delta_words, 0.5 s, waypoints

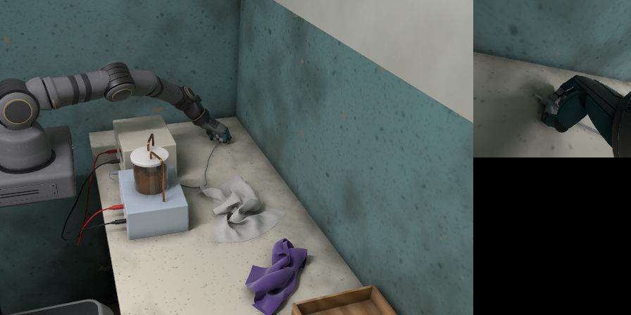R -26 839 1561, 10 95 30, 94 1 -33, 2, tips 15 28 90, 15 48 91, 6 37 57. Base. Camera 836, 2 50 87, 100 -4 0

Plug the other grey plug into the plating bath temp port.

R up 14 near 2 tipaway 0 close 2t501507497i501493497m500501497
